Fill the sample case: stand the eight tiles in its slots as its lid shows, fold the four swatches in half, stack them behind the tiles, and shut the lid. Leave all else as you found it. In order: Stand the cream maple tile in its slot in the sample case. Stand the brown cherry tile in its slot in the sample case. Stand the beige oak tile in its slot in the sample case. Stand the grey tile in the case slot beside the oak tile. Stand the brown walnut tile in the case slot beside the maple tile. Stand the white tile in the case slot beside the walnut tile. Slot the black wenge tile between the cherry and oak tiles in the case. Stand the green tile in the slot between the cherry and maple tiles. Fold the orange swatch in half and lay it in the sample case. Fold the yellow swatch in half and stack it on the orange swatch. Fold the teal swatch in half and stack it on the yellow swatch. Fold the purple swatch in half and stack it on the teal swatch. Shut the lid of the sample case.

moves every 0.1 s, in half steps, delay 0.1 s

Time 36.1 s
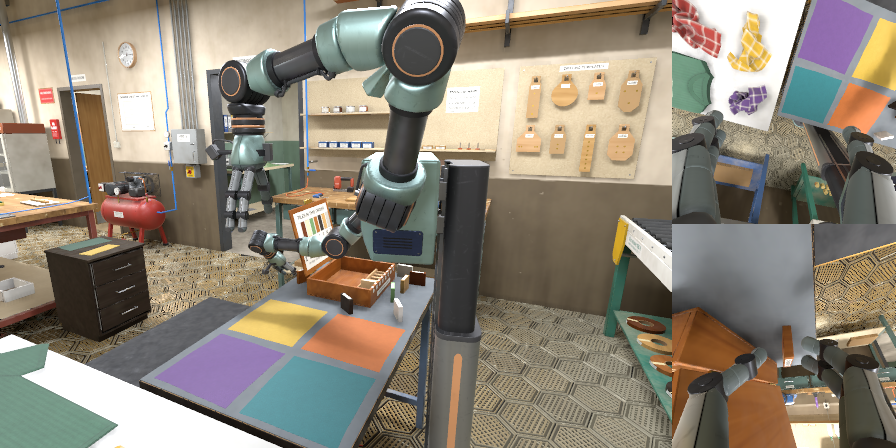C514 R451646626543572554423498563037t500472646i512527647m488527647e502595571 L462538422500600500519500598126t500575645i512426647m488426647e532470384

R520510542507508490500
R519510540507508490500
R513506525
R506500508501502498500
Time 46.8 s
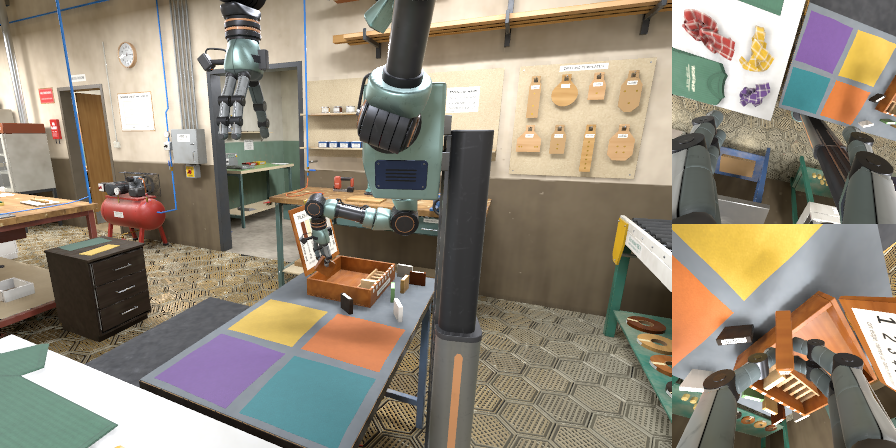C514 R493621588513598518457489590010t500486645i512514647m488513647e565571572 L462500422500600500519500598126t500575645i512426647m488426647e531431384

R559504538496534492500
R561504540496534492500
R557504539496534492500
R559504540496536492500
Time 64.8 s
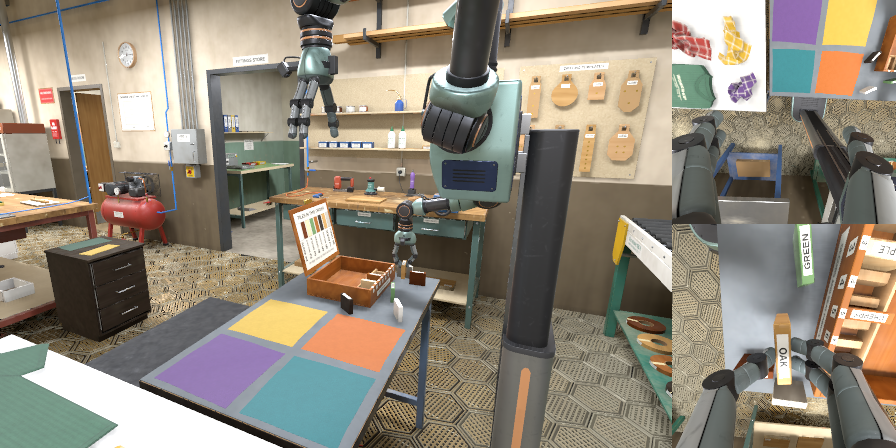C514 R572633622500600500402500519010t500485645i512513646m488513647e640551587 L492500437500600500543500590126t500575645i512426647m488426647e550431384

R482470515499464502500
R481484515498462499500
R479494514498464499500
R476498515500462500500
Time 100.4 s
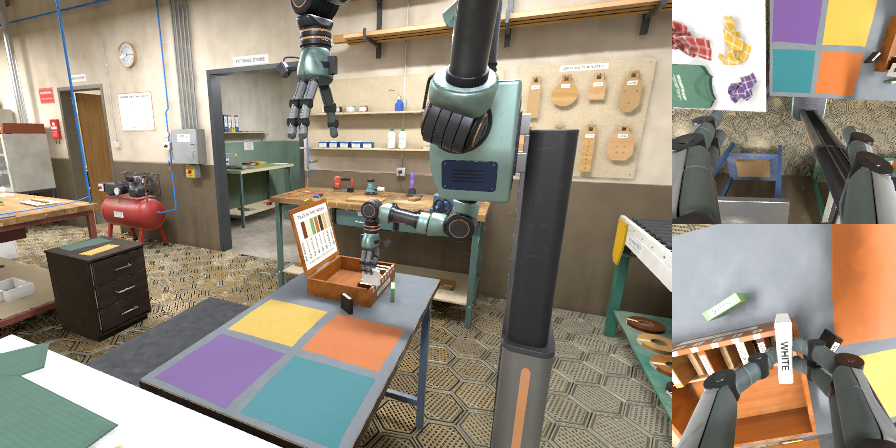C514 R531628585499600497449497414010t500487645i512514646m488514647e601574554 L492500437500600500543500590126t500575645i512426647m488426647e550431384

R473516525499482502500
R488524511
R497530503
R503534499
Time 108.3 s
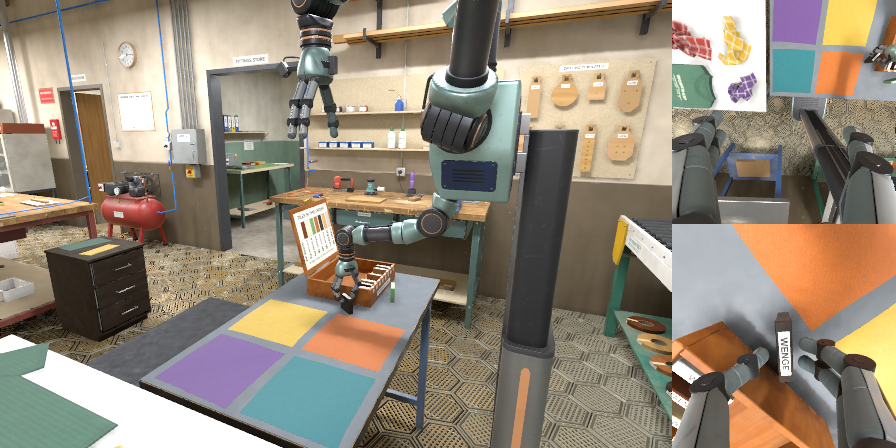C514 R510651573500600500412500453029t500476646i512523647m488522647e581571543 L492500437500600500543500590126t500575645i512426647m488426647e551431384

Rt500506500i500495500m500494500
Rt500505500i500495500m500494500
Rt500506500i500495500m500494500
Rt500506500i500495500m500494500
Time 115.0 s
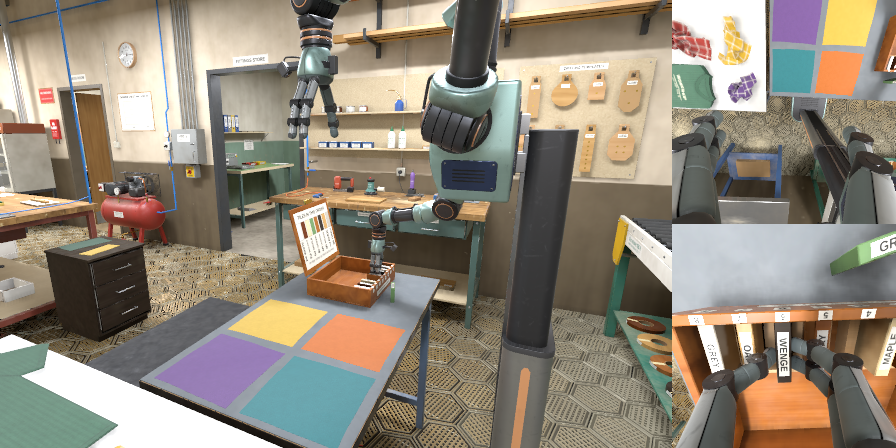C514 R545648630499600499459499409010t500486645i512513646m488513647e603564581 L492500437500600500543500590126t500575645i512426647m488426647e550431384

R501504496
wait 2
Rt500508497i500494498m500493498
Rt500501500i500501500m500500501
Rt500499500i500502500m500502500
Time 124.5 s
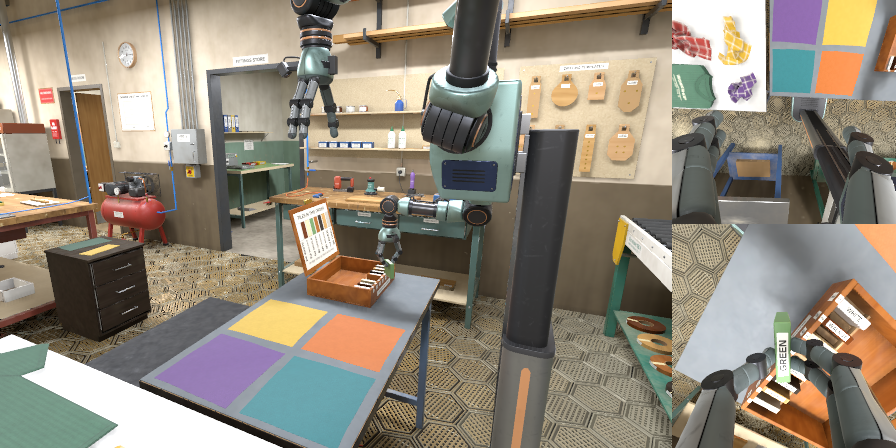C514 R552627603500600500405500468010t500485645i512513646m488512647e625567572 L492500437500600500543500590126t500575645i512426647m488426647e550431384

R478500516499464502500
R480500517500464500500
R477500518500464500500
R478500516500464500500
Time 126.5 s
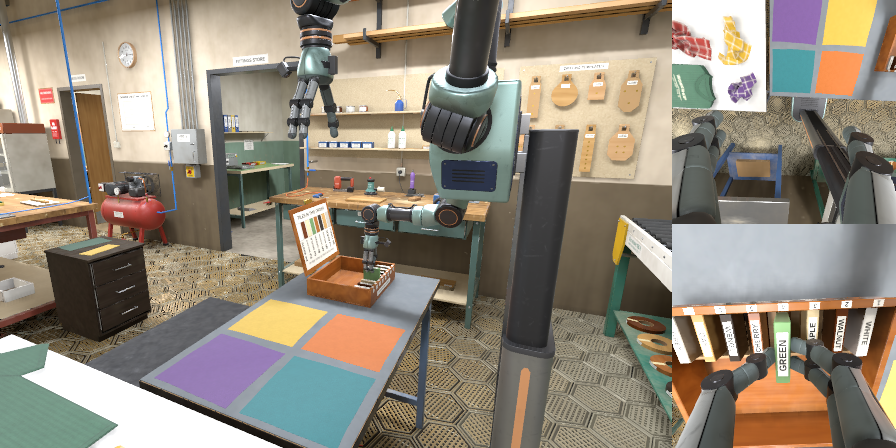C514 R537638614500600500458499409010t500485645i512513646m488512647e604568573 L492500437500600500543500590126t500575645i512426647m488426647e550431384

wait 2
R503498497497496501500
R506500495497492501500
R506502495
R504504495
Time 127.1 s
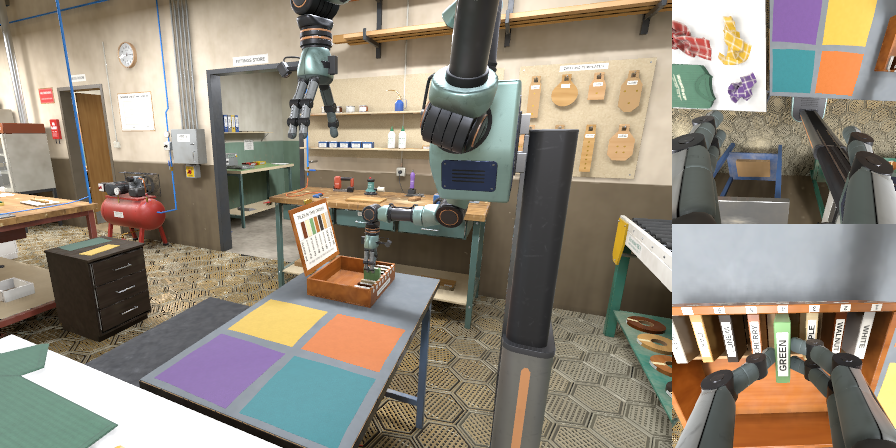C514 R537639614499600498461498408010t500485645i512513646m488512647e604568573 L492500437500600500543500590126t500575645i512426647m488426647e550431384

R503506497
R503508499
R503510499
R501514498
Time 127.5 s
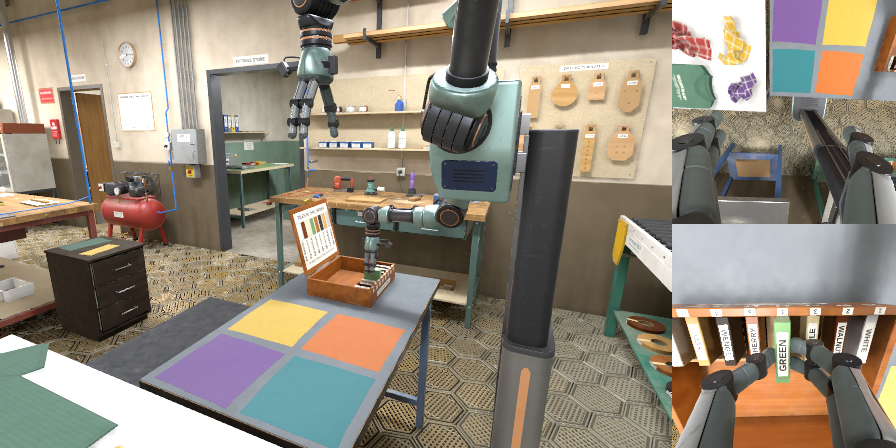C514 R537641613499600498461498408010t500485645i512513646m488511647e604569572 L492500437500600500543500590126t500575645i512426647m488426647e550431384

R503514499
R503514499
R503516499
R503518499
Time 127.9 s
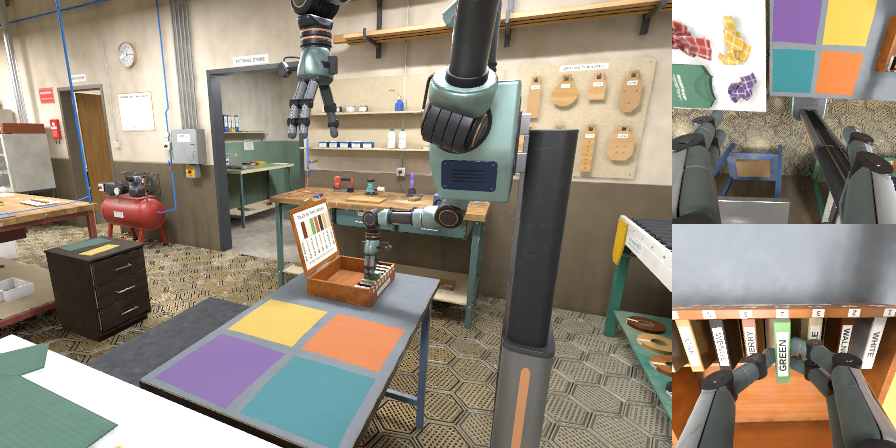C514 R537644613499600498461498408010t500485645i512513646m488511647e603569571 L492500437500600500543500590126t500575645i512426647m488426647e550431384

R502518501
R503516499
R501514498
R501510498
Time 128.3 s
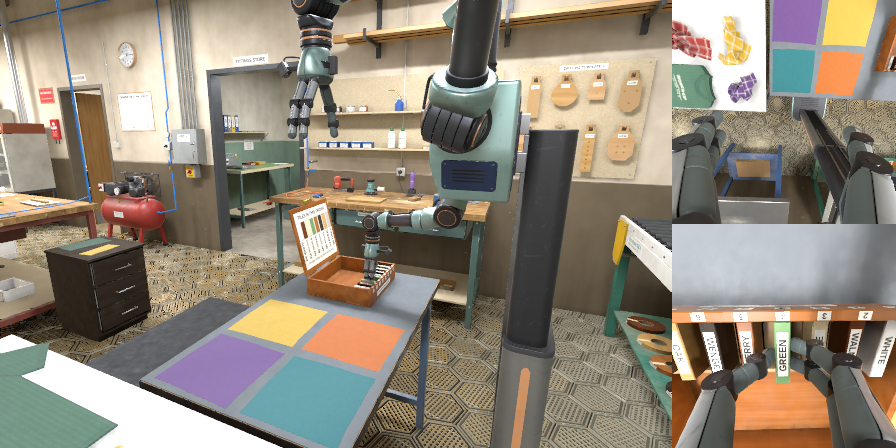C514 R537648613499600498461498408010t500484645i512513646m488511646e602569571 L492500437500600500543500590126t500575645i512426647m488426647e550431384

R503506499
hold
hold
Rt500512496i500492497m500488495
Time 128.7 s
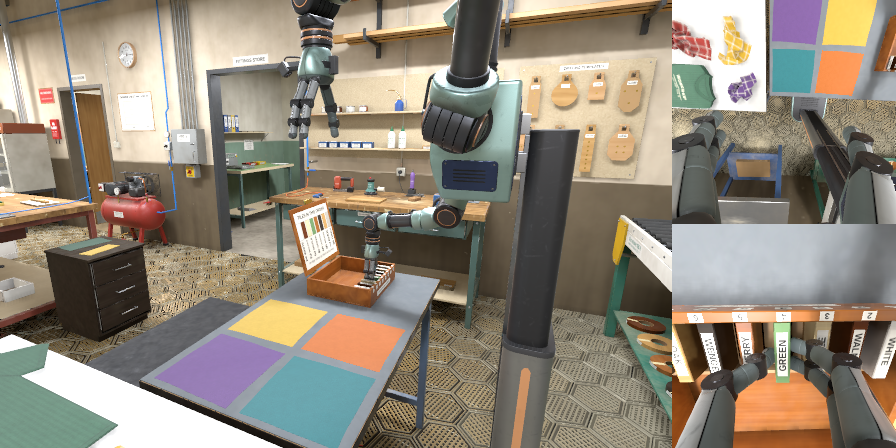C514 R537648614499600498461498408010t500484645i512512646m488511646e601569571 L492500437500600500543500590126t500575645i512426647m488426647e550431384

Rt500504499i500497499m500496499
Rt500499500i500501500m500501500
Rt500498499i500503500m500503500
Rt500498499i500504500m500504500
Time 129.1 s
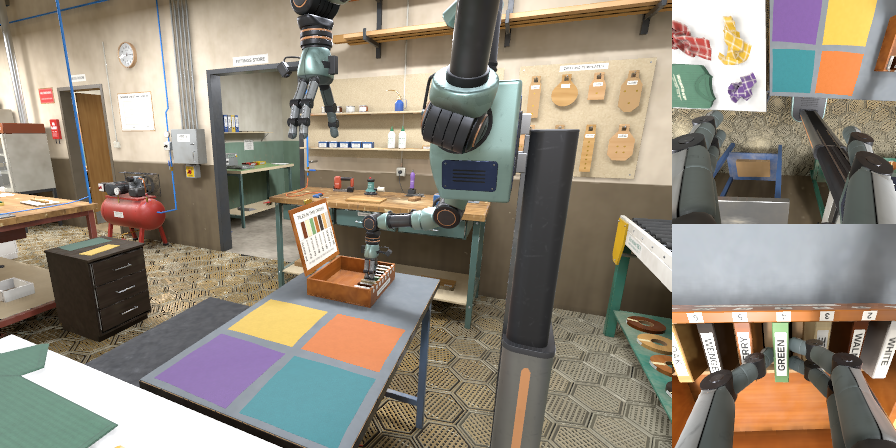C514 R537648614499600498461498408014t500481646i512513646m488512646e601569571 L492500437500600500543500590126t500575645i512426647m488426647e550431384

Rt500498499i500505500m500505500
Rt500498500
Ri500506501m500506501
Rt500498500
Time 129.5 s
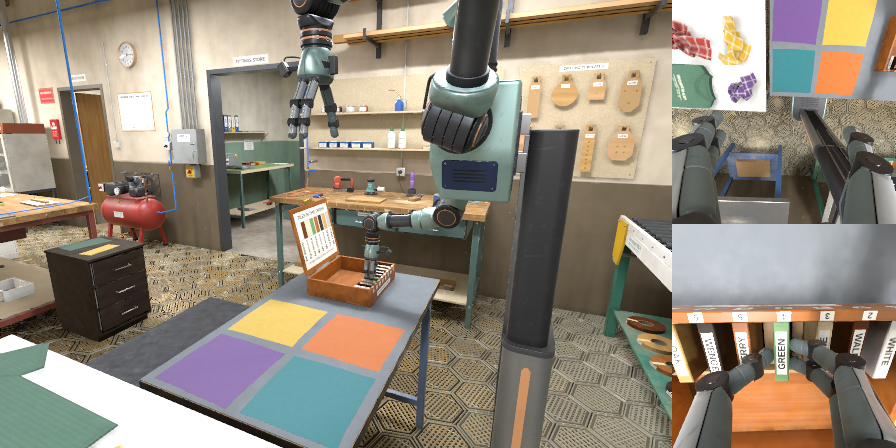C514 R537648614499600498461498408016t500481645i512514645m488513646e601569571 L492500437500600500543500590126t500575645i512426647m488426647e550431384

Rt500497500i500506501m500506501
hold
Rt500497501i500506502m500506502
hold
R501504496i500506502
Rt500496501i500506502m500506502
R501502496
R501494496i500506502
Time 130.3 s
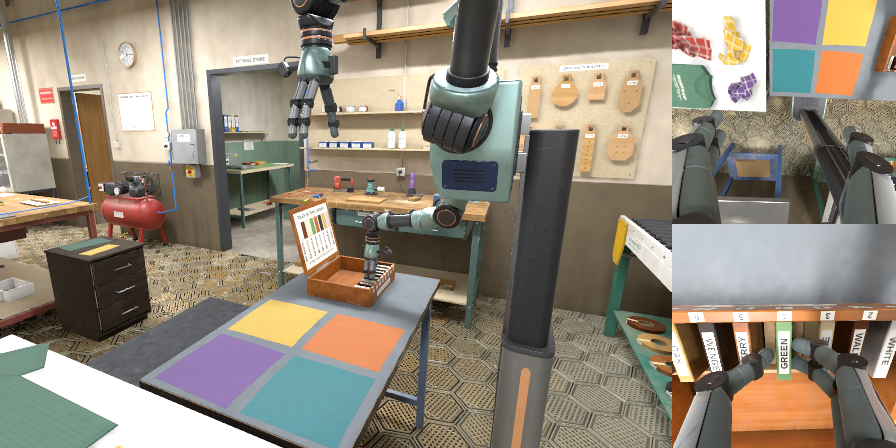C514 R537648614499600498461498408018t500481645i512517646m488516646e601569571 L492500437500600500543500590126t500575645i512426647m488426647e550431384

R502482494t500491501i500511501m500513501
R501470496t500486501i500516501m500518500
R501464498t500494500i500511500m500513500
R503462497500504500500t500493500i500508499m500512499
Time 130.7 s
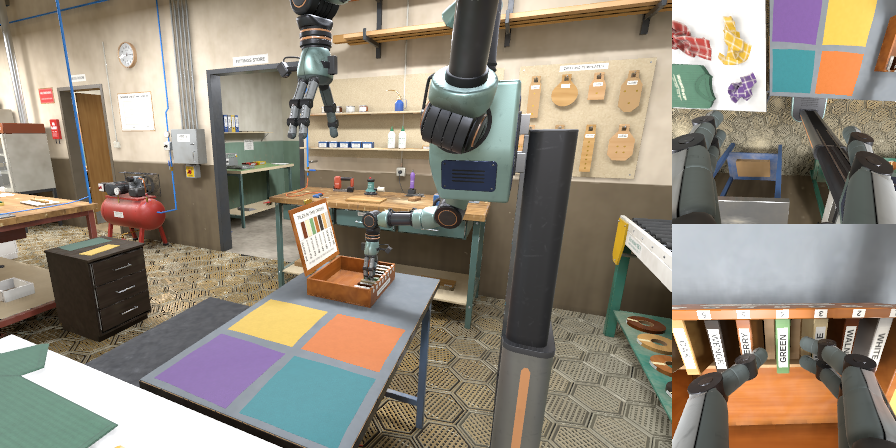C514 R537643613499600498461498408043t500470646i512530647m488530647e603569572 L492500437500600500543500590126t500575645i512426647m488426647e551431384

R502462492500508500500t500498500i500501499m500502500
R501464490500516500500t500499500m500499500
R499470485501522498500m500497500
R498476479501528498500i500499500m500497500
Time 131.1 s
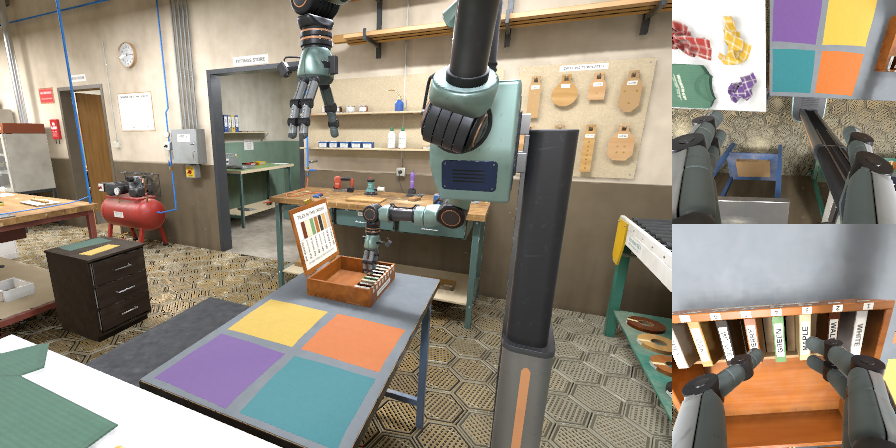C514 R537636611499600499452499412046t500468646i512531646m488532647e606569572 L492500437500600500543500590126t500575645i512426647m488426647e550431384

R497478476500532500500
R499480477500534500500
R499478477503534499500
R500480475501534498500
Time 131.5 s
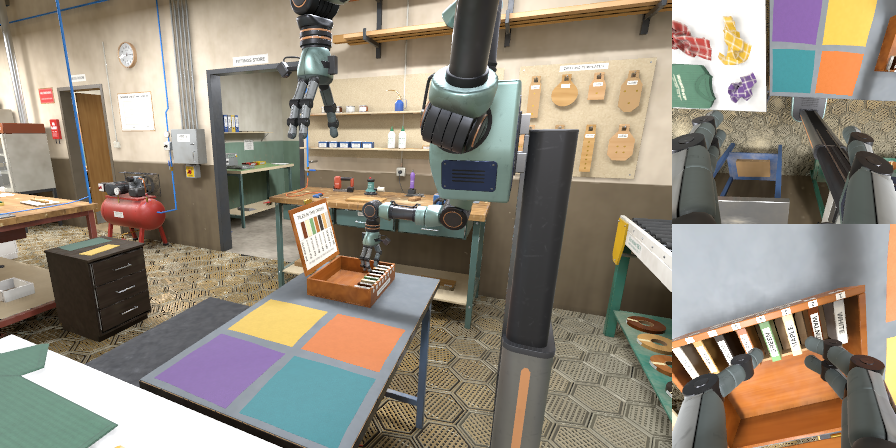C514 R536632607500600500433500426045t500468646i512531646m488530647e607570569 L492500437500600500543500590126t500575645i512426647m488426647e550431384

R499482477501530498500
R500488487500518500500
R502494494500508500500
hold
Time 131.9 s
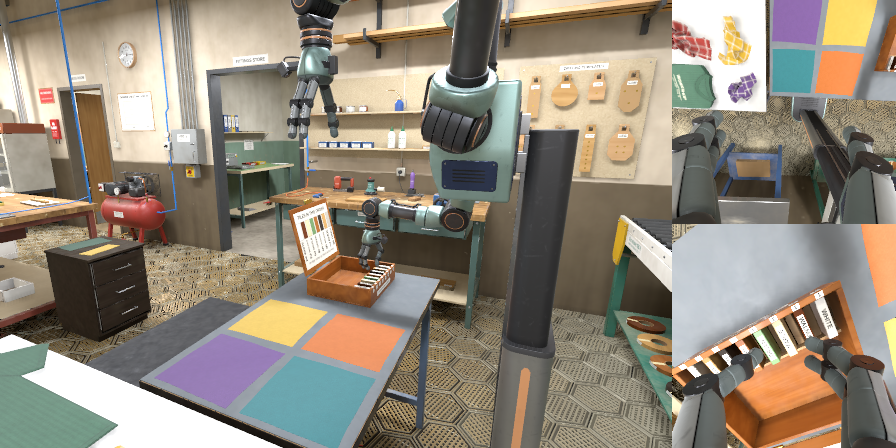C514 R536630604500600500423500436045t500468646i512531646m488530647e607571567 L492500437500600500543500590126t500575645i512426647m488426647e550431384

R502498501
B499500500
B493499500
B481498501
B466496501
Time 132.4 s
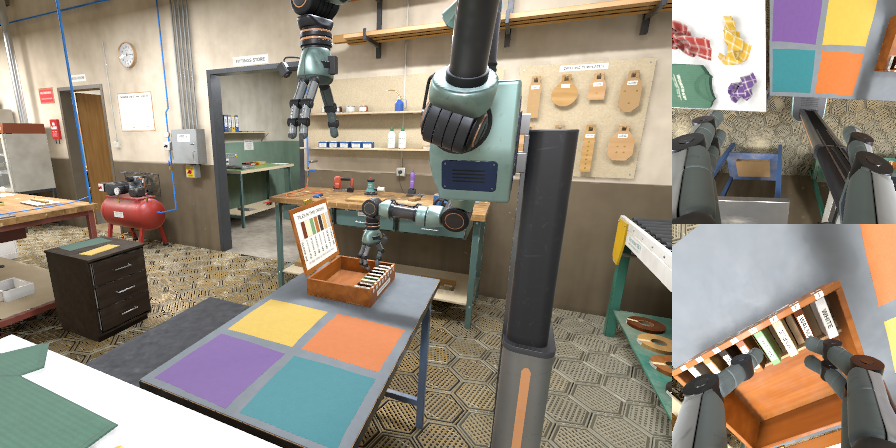C514 R537630603500600500423500436045t500468646i512531646m488530647e610571566 L493500437500600500543500590126t500575645i512426647m488426647e554431382

B454494502
B444492502
B437492502
B435492502
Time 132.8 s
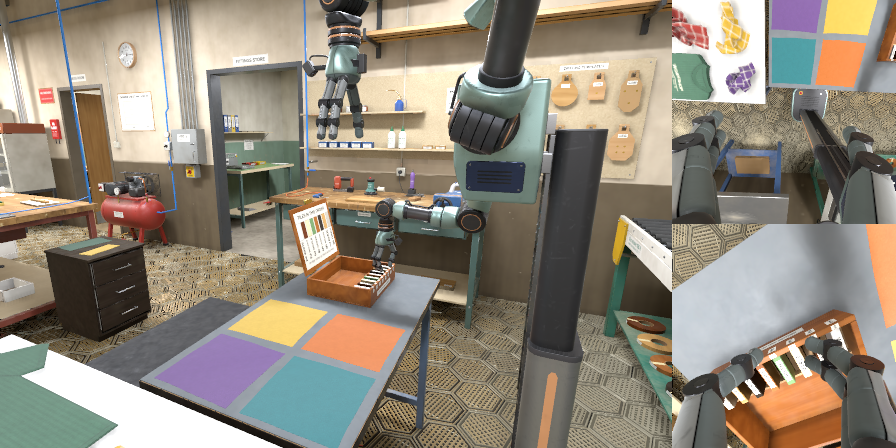C514 R556630596500600500423500436045t500468646i512531646m488530647e631571560 L513500430500600500543500590126t500575645i512426647m488426647e575432374

B437492502
B442492502
B451494502
B462495502
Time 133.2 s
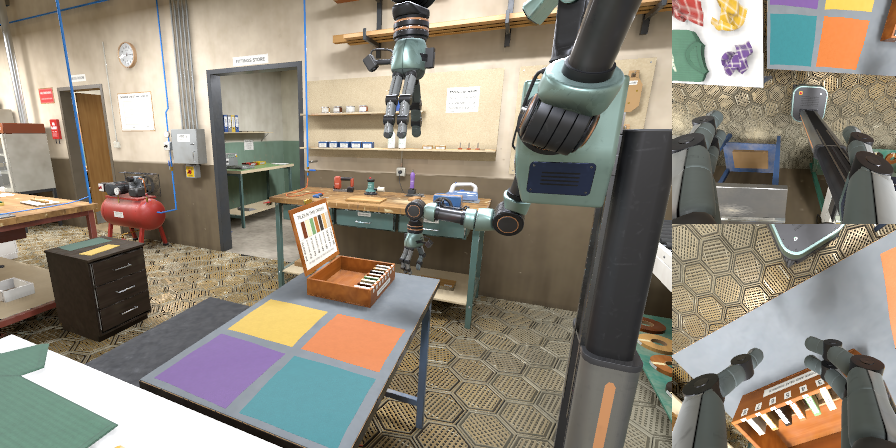C514 R580629588500600500424500435045t500468646i512531646m488530647e653571552 L539499421500600500542500591126t500575645i512426647m488426647e598431368

B475497501
B488499500
R493502502
hold
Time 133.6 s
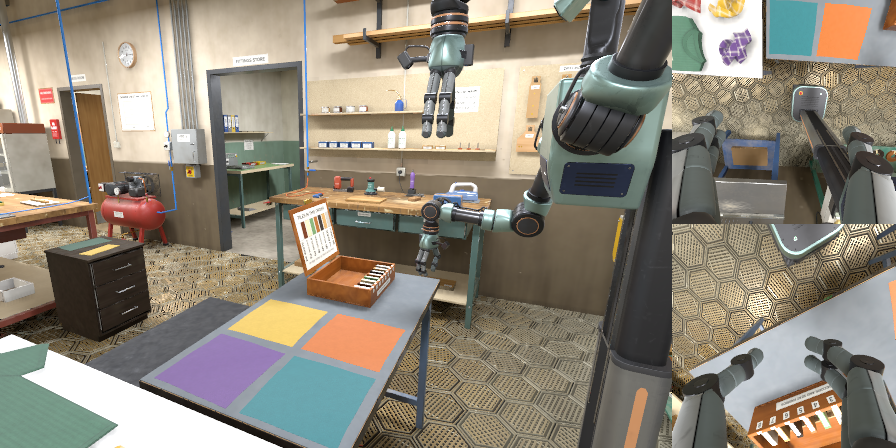C514 R589629585499600500424500435045t500468646i512531646m488530647e659571550 L548499418499600500542500591126t500575645i512426647m488426647e605431366

hold
hold
hold
hold
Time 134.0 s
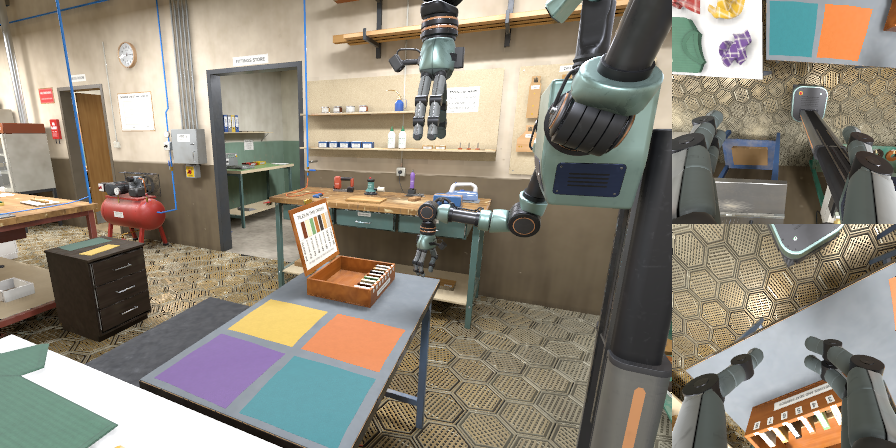C514 R587630586500600500424500435045t500468646i512531646m488530647e659571550 L545500419500600500542500591126t500575645i512426647m488426647e605431365

hold
hold
hold
hold
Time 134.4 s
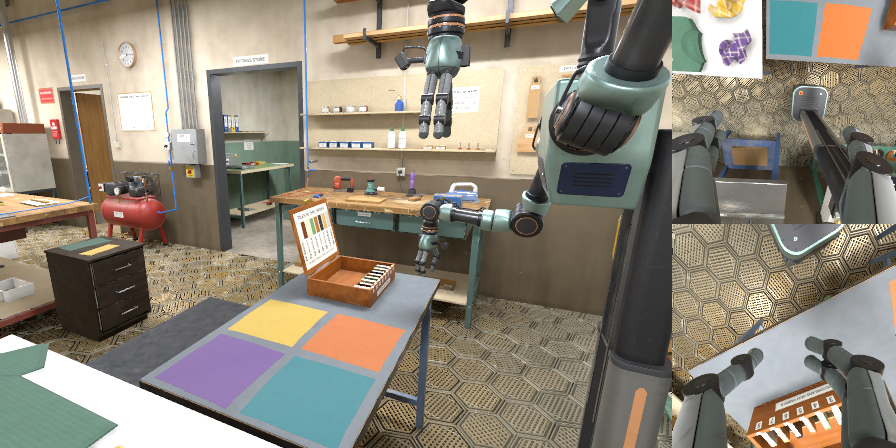C514 R588630585500600500424500435045t500468646i512531646m488530647e659571550 L547500418500600500542500591126t500575645i512426647m488426647e605431366

hold
hold
L506498500502500501500
L503500505504502499500
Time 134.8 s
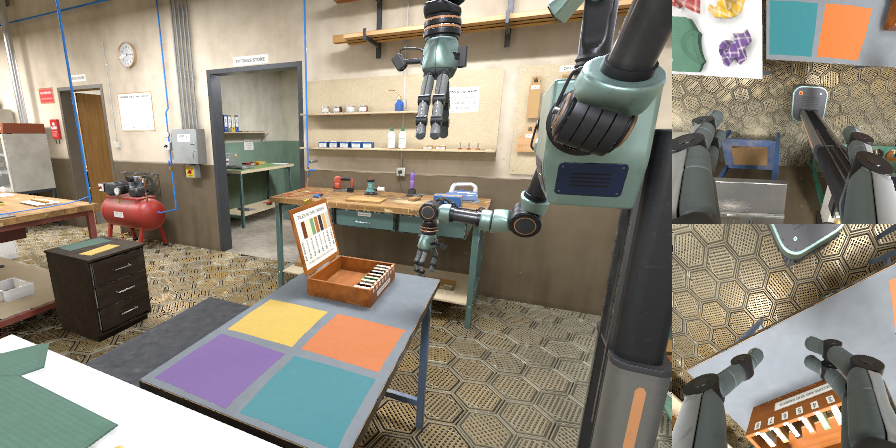C514 R588630585500600500424500435045t500468646i512531646m488530647e659571550 L546500418500600500542500591126t500575645i512426647m488426647e605431365

L499502508507502498500
L496504511509504499500
L498506514511504497500
L500506515511504497500
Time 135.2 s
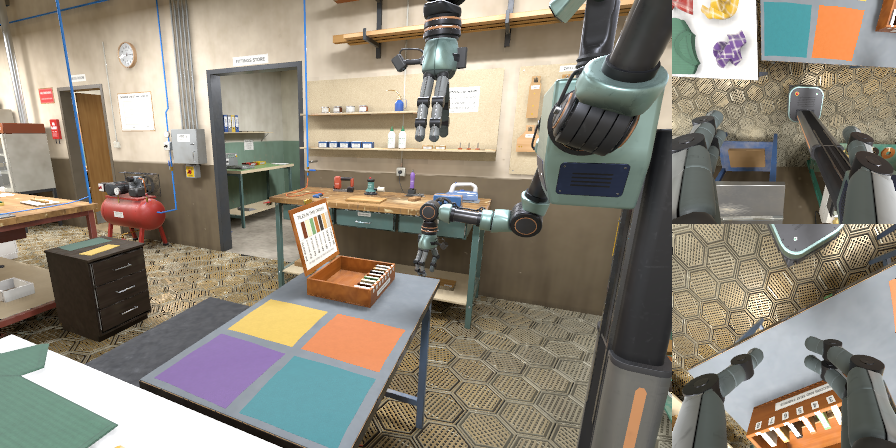C514 R588630585500600500424500435045t500468646i512531646m488530647e659571550 L546501421501600505544495590126t500575645i512426647m488426647e603433364

L499504516514504496500
L498504520516504497500
L497506524518506495500
L496506526520506496500
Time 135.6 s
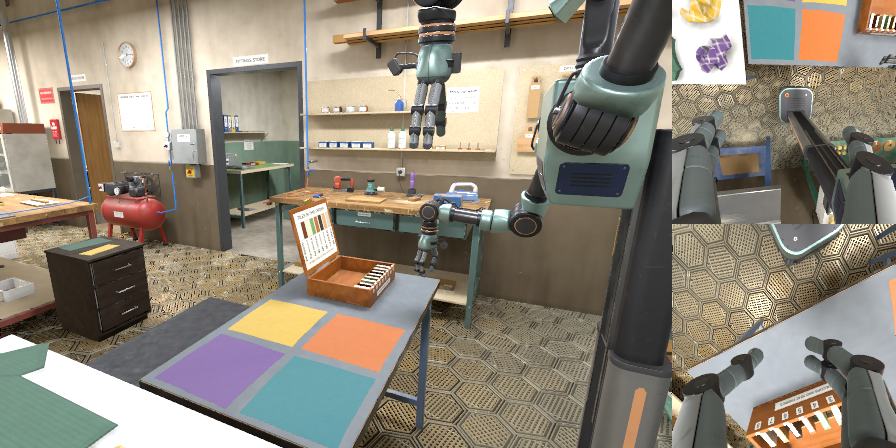C514 R588630585500600500424500435045t500468646i512531646m488530647e659571550 L545502425504599515546485587126t500575645i512426647m488426647e599436361

L495506528523506495500
L495504528525504495500
L495504530527504496500
L494502532527504494500
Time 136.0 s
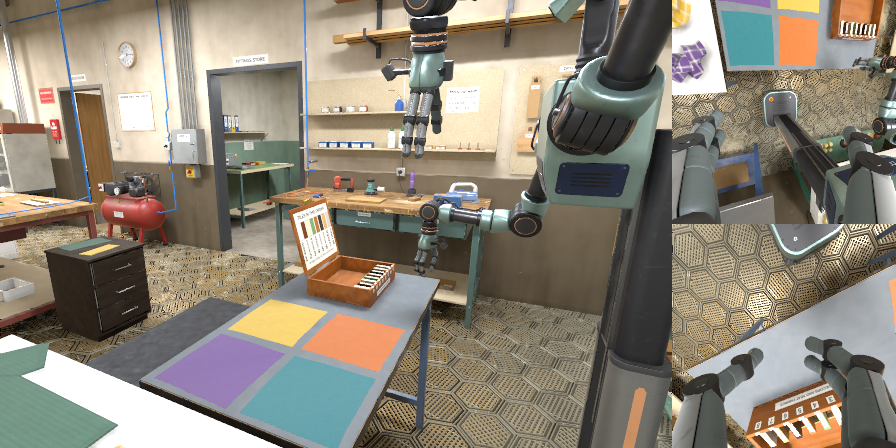C514 R588630585500600500424500435045t500468646i512531646m488530647e659571550 L543503431509595531548469582126t500575645i512426647m488426647e593443355

L493502534529506495500
L492500537532504493500
L492498539533504494500
L490496537534502492500
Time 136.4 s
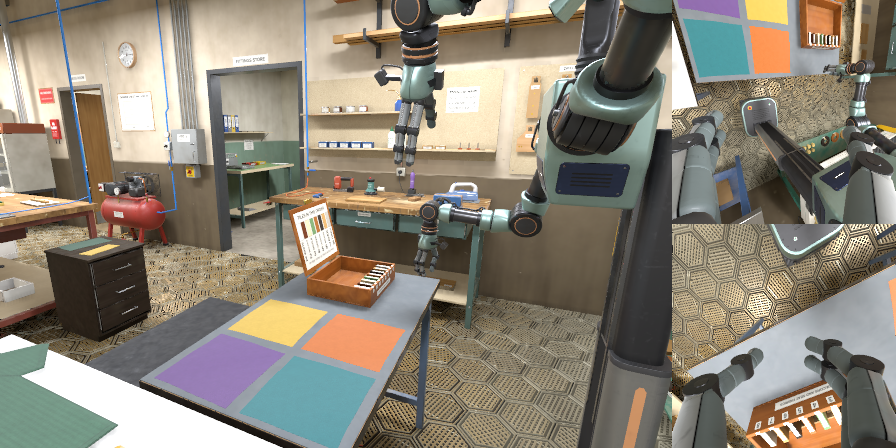C514 R588630585500600500424500435045t500468646i512531646m488530647e659571550 L541504439514586550549450572126t500575645i512426647m488426647e586451351

L488496536534502492500
L488494536536500493500
L487492536538498491500
L483490534540496492500
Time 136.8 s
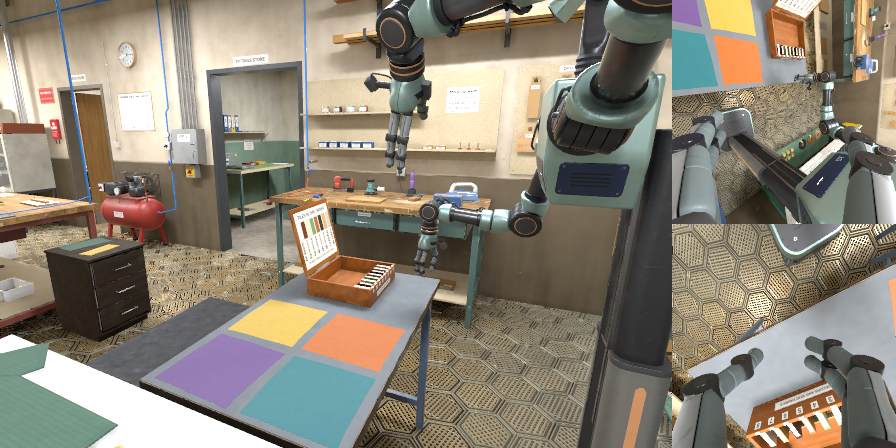C514 R588630585500600500424500435045t500468646i512531646m488530647e659571550 L539502447519570569546431556126t500575645i512426647m488426647e579463347

L480488531539496489500
L478488529539494489500
L475488526541492490500
L473488525542490488500
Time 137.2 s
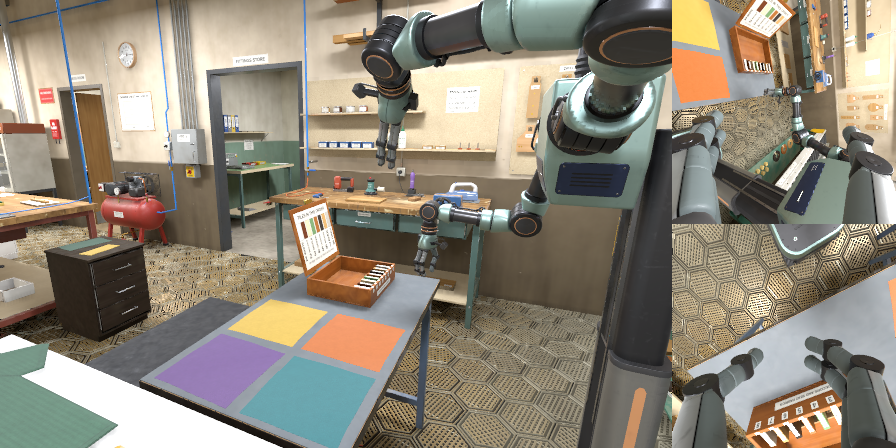C514 R588630585500600500424500435045t500468646i512531646m488530647e659571550 L534500454521546586539415536126t500575645i512426647m488426647e574479344

L469488519542488486500
L464490516540486486500
L461494511541484484500
L458498508541482484500
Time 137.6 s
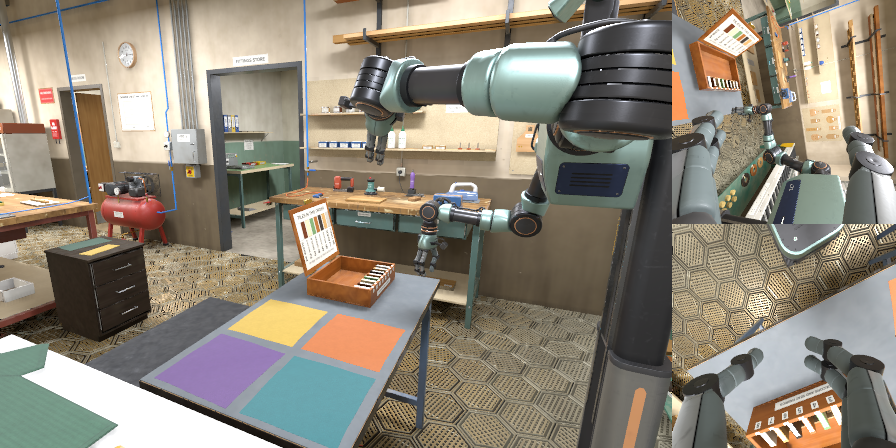C514 R588630585500600500424500435045t500468646i512531646m488530647e659571550 L526497458516517597528405512126t500575645i512426647m488426647e571497343

L455504504542480482500
L452508499538478479500
L451514495537476476500
L450522492535476475500
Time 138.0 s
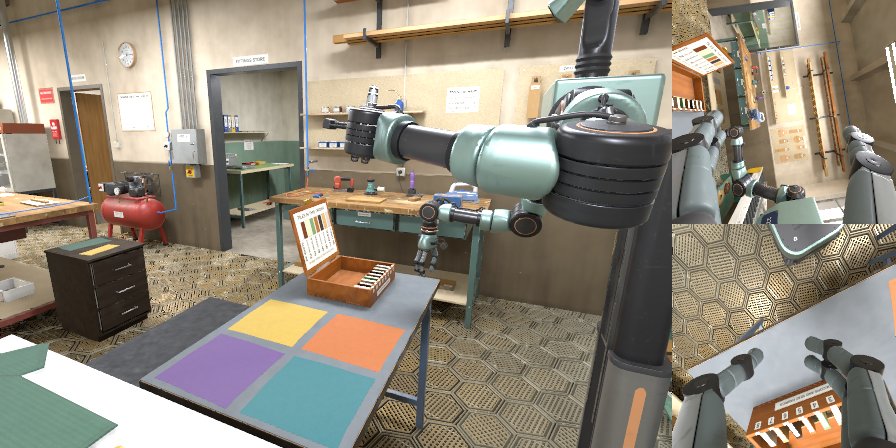C514 R588630585500600500424500435045t500468646i512531646m488530647e659571550 L515498459502487599514402487126t500575645i512426647m488426647e571517346

L449530488535474475500
L446540485534472471500
L449550484531472468500
L450560484529472467500
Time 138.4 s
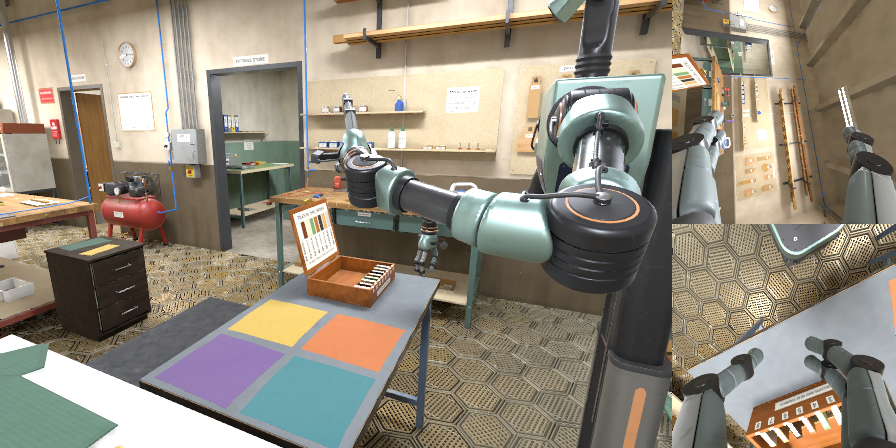C514 R588630585500600500424500435045t500468646i512531646m488530647e659571550 L503505456479465591500407464126t500575645i512426647m488426647e577536353

L455570484527472467500
L459580485526472464500
L464590487525472462500
L472600489523472459500
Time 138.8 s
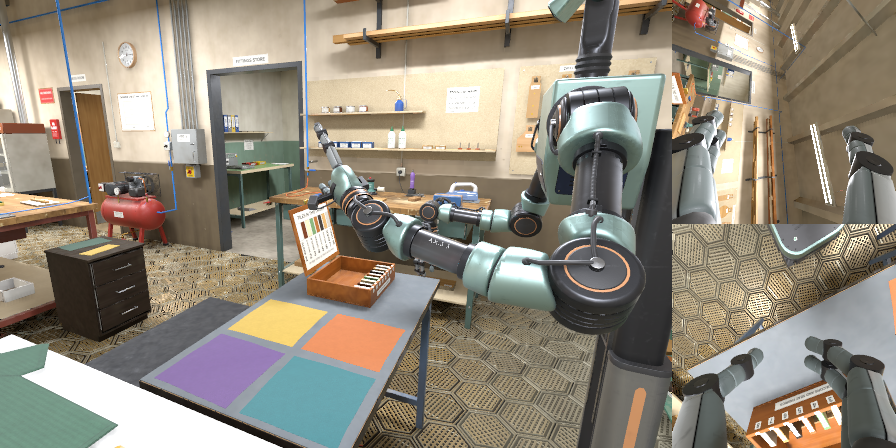C514 R588630585500600500424500435045t500468646i512531646m488530647e659571550 L492520452453457577487417445126t500575645i512426647m488426647e586554363

L479606493522474457500
L488612498518478455500
L495618503519480454500
L499630508521480448500
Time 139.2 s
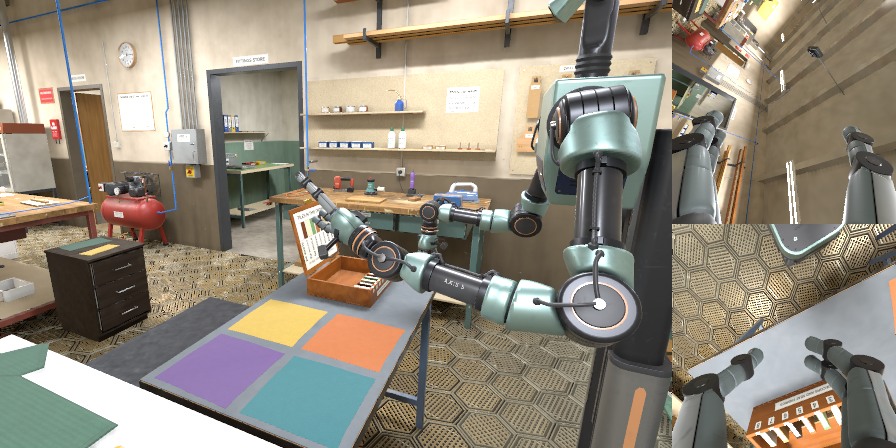C514 R588630585500600500424500435045t500468646i512531646m488530647e659571550 L487543451428465560475433430126t500575645i512426647m488426647e600567377

L500642515524482438500
L494666525532488420500
L490672537540494406500
L487654546547500404500
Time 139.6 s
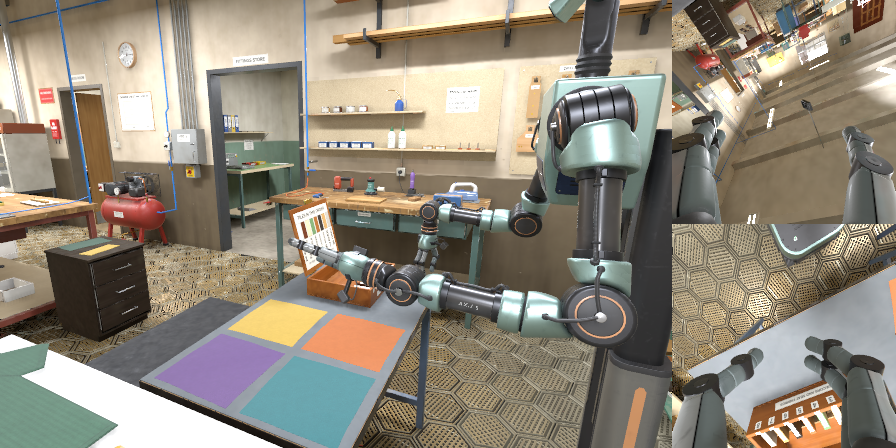C514 R588630585500600500424500435045t500468646i512531646m488530647e659571550 L486576455412495546458467416126t500575645i512426647m488426647e609574394

L487630553551506405500
L490606558551508407500
L496580558549508411500
L503554556548508415500
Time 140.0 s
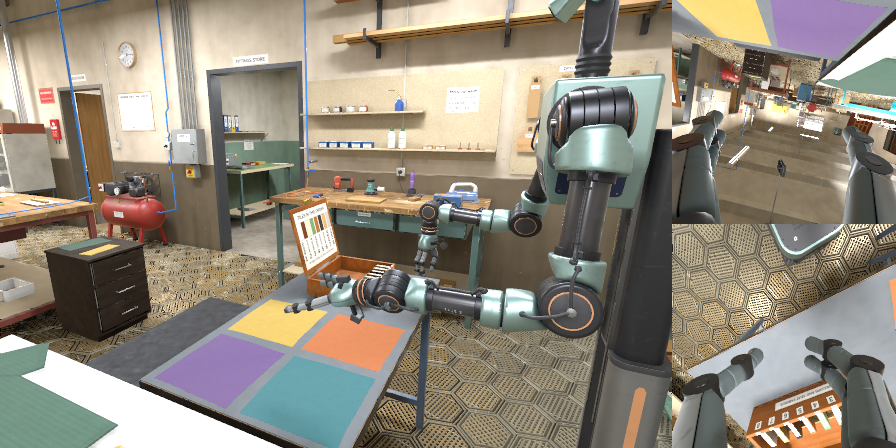C514 R588630585500600500424500435045t500468646i512531646m488530647e659571550 L484603467423533555453529416126t500575645i512426647m488426647e600575403

L512534556546510416500
L516514555543512417500
L520496555541512418500
L523480552538512422500
